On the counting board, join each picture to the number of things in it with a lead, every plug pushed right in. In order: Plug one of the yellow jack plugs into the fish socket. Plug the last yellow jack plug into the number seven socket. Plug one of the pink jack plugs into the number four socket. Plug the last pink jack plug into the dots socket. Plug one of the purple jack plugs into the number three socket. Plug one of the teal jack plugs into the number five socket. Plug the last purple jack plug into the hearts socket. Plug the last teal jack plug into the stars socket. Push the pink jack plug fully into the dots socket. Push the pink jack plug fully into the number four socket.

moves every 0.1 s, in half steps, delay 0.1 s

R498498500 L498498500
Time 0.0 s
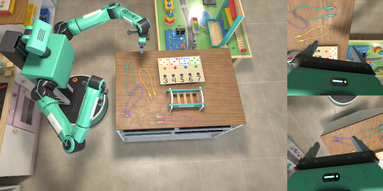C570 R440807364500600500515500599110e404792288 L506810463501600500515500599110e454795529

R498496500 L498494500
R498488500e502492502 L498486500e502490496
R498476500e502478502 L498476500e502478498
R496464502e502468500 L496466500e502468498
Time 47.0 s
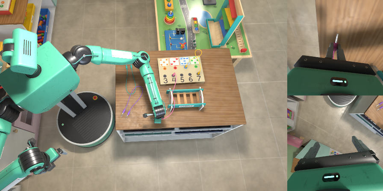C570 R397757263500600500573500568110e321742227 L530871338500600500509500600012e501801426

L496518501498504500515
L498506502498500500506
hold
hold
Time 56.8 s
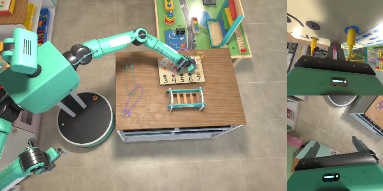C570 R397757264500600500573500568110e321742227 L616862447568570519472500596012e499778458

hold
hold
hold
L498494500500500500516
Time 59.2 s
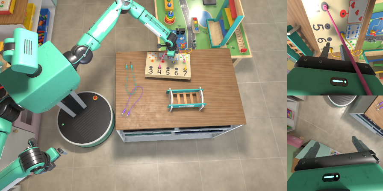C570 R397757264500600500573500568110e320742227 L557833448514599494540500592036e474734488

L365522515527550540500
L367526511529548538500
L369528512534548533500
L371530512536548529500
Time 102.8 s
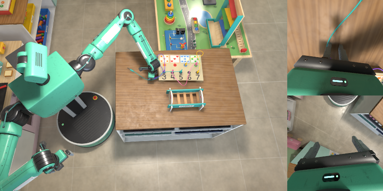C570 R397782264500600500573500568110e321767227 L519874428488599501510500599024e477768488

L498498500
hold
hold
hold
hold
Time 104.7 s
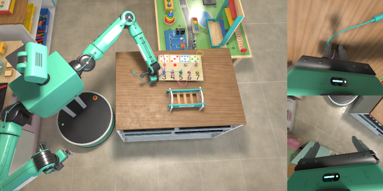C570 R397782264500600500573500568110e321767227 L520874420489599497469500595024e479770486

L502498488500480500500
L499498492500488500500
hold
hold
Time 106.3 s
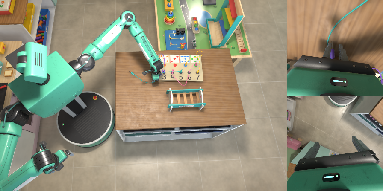C570 R397782264500600500573500568110e320767227 L528870423492600499488500599024e479770486

L518482503
L510486501
L502492500
hold
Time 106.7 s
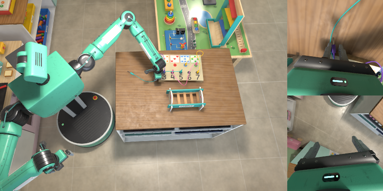C570 R397782264500600500573500568110e320767227 L531867423492600499488500599024e479771486

hold
hold
hold
hold
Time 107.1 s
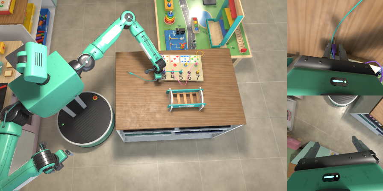C570 R397782264500600500573500568110e320767227 L531867423492600499488500599024e479771486

L502498500500490498500
L504498499500482498500
L504498499500478498500
L504496499500478498500
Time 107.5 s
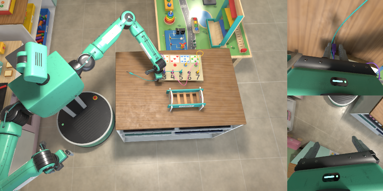C570 R397782264500600500573500568110e320767227 L531867423493600498477500597024e479771486

L506496501500484498500
L506494501500492498500
L504496499500496498500
hold
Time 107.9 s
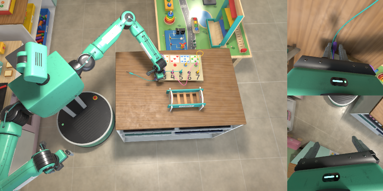C570 R397782264500600500573500568110e320767227 L533867423494600498469500595024e480771486

hold
L498496502500500500476
hold
hold
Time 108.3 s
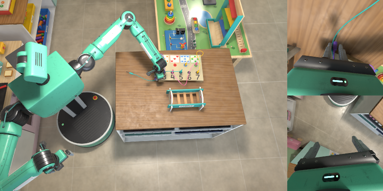C570 R397782264500600500573500568110e320767227 L533867423494600498469500595013e480771486

hold
hold
hold
hold
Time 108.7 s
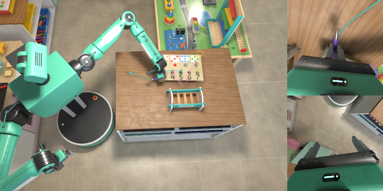C570 R397782264500600500573500568110e320767227 L533867423494600498469500595012e480771486

hold
hold
hold
L498496500
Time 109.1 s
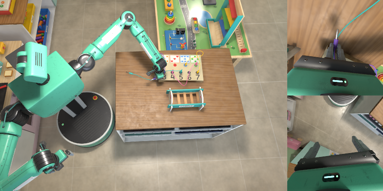C570 R397782264500600500573500568110e320767227 L533867423494600498469500595012e480771486

L498480500
L500456502500502498500
L501418506501514492500
L503388508502530484500e459482531
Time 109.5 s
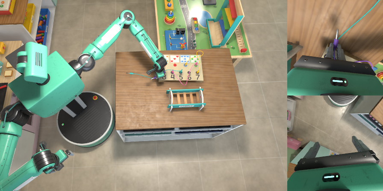C570 R397782264500600500573500568110e320767227 L534857424496600499473500596012e476768488

L510372514502550472500
L523376520501568464500
L546392535498576459500
L568412548492576458500
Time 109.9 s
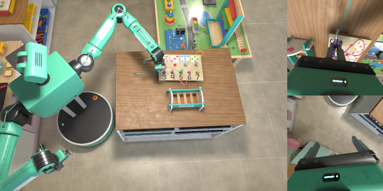C570 R397782263500600500573500568110e321767227 L539832428520598495519501598012e463763496

L585442557485572464500e452508527
L591468559480568467500e473530518
L591490557478564471500e495546509
L585502557476562472500
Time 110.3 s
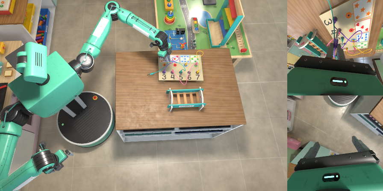C570 R397782264500600500573500568110e321767227 L558824441534588467566502576012e456768501

L575518553475562474500
L559550543473562478500
L540578532472558482500
L521592519482536487500
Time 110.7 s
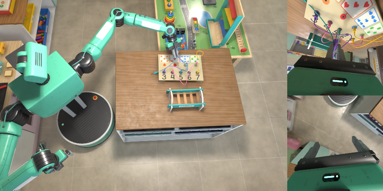C570 R397782264500600500573500568110e320767227 L572835451525573436592502538012e466781496

L505590509493514495500
L495568503500504498500
L496540501
L496518501
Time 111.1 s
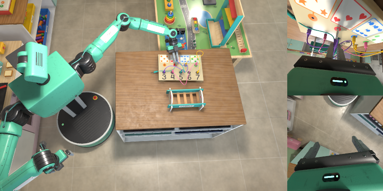C570 R397782263500600500573500568110e320767227 L573850452522570433595501532012e471783493

hold
hold
hold
hold
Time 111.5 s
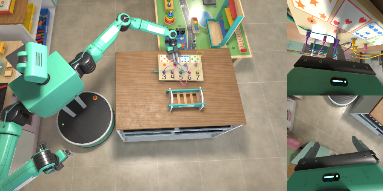C570 R397782264500600500573500568110e320767227 L573851452522571433595500532012e471783493

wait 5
L498498500
hold
hold
L499494496494500497500
L501492492488500496500
L504494486483498493500
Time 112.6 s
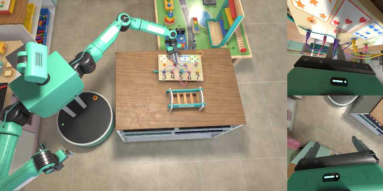C570 R397782263500600500573500568110e320767227 L573851451523568431595500532012e472784493

L505496482479498493500e498524498
L505498482477500493500e499538496
L504500484479500491500e499540496
L502500488485500494500e499530496
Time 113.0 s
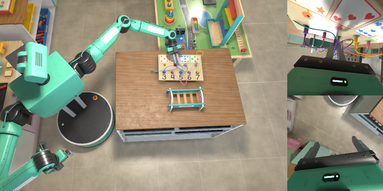C570 R397782264500600500573500568110e320767227 L575851448527556421595500532012e471791492

L499500494490500497500e501524496
hold
hold
hold
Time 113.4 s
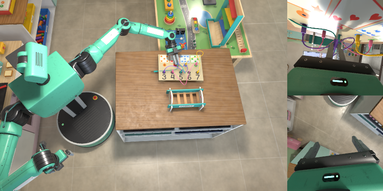C570 R397782264500600500573500568110e320767227 L575851447528550418595500533012e471794492

L496502497500500500506
L496508497e503510496
L496508499e503516496
L498504502500500500506e501514496
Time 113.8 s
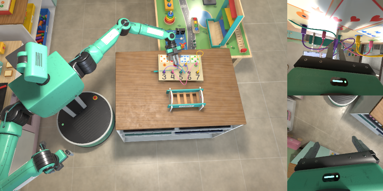C570 R397782263500600500573500568110e320767227 L575853446528550418595500533013e471796492

Le496514497
L496498501
L495498505
L493498509e492510501
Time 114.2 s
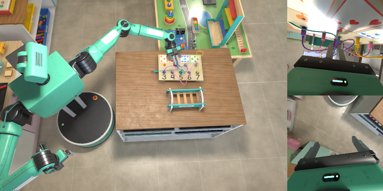C570 R397782263500600500573500568110e320767227 L575853447528550418595500532013e470798491

L492498513e492518501
L492498515500500500500e492514501
L492500513e496512499
L494504511e496514497
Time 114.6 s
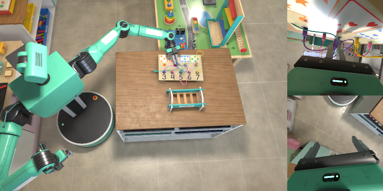C570 R397782264500600500573500568110e320767227 L574853449528550418595500532013e468802492

L495504509e496514497
L495504507e498512498
hold
hold
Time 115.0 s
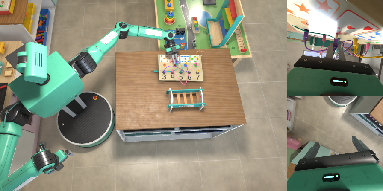C570 R397782263500600500573500568110e321767227 L573855450528549418595500532013e467805492

hold
L496498501502500500490
L496500499e498510498
L498508500e497516493
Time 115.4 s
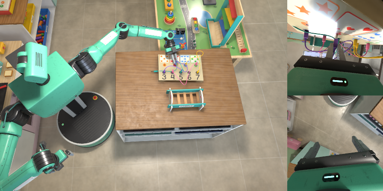C570 R397782263500600500573500568110e321767227 L573855450528550418595500533012e467805492

L498514502e499516492
L498520502e501518490
L496522501e501522490
L498524502e503520490
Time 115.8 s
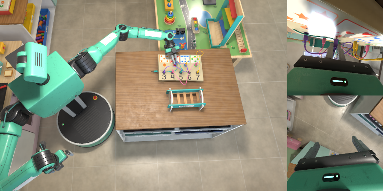C570 R397782263500600500573500568110e321767227 L573858450528549418595500533012e467810490

L498522500e499516492
Le499516494
L496512501
L496506499e496512497
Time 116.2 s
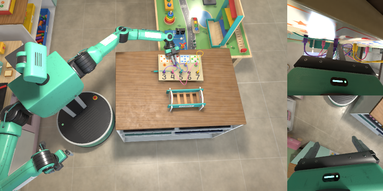C570 R396782263500600500573500568110e321767227 L573859450529549418595500533012e467813489

L496498499e494508499
L496496499e498504500
hold
hold
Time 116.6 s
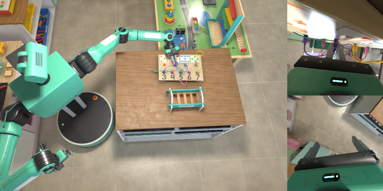C570 R397782264500600500573500568110e321767227 L573859450528550418595500533012e466814488

L496496499500500500516
hold
hold
hold
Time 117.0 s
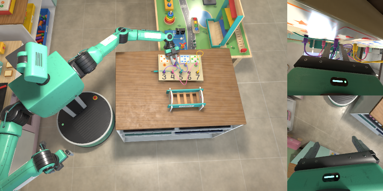C570 R397782264500600500573500568110e320767227 L573859450528550418595500533028e466814489

L498494502
L494484513
L486472524504498501500
L476452529519484509500e457484534
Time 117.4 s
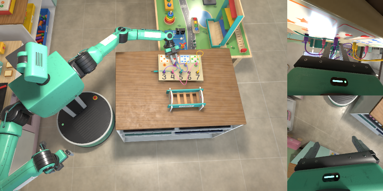C570 R397782264500600500573500568110e321767227 L572856453529551419594500533028e465813490

L465436529534470517503e435474547
L452440513544460520500e432456551
L440458493549456527500e443432546
L430480478548452533500e471418534
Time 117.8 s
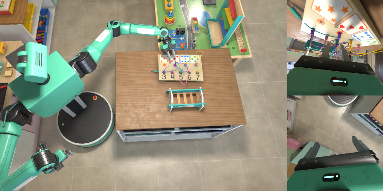C570 R396782264500600500573500568110e320767227 L562845456537577448581500558031e450803501

L423498471545450539500e499416518
L420508468542450546500e528430500
L420512466539450552500e555442484
L424518465535450555500e571456472
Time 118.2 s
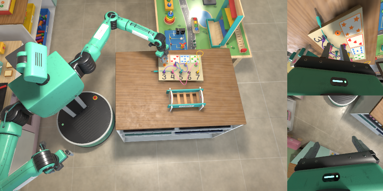C570 R397782263500600500573500568110e321767227 L546846449520597487554500584031e454788502

L426528465528450557500e578468463
L438542467521454551500e575482458
L456552469516464543500e569490457
L475548478508478527500
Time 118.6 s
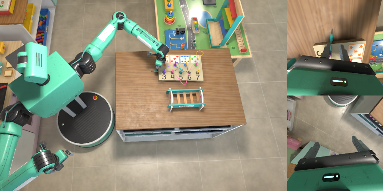C570 R397782264500600500573500568110e321767227 L534855442485599504524499597031e469783494

L488536486
L495518493
hold
hold
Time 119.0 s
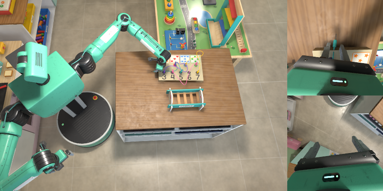C570 R397782264500600500573500568110e320767227 L533861440480598505520499598031e472783492

hold
L498510500498500498500
L498522502499502496500
L498530502499502494500
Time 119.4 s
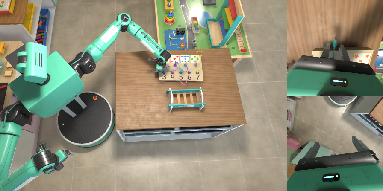C570 R397782263500600500573500568110e320767227 L533863440481598504521500598031e472782492

L500530500497502493500
L500522500
L498514502
hold
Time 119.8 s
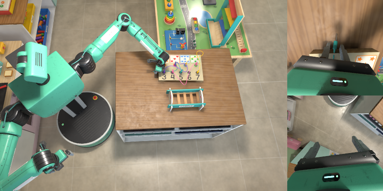C570 R397782264500600500573500568110e320767227 L533869440484599503522501598031e473782492

hold
L498496500500500500469
hold
hold
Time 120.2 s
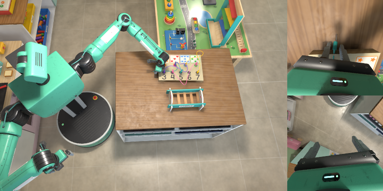C570 R397782264500600500573500568110e321767227 L533869440483599503522501598013e473782492

hold
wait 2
L498480500
L498458502499500496500
L500432502495506477500e451510533
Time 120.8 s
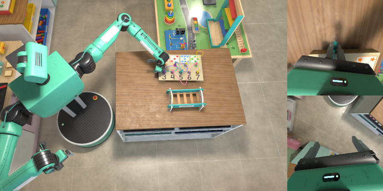C570 R397782264500600500573500568110e321767227 L533866440484599503522501598012e471782493

L503416507488512456500e416518551
L518420517480516439500e391524557
L539434526476520428500e381532552
L558456533473522423500e385548538
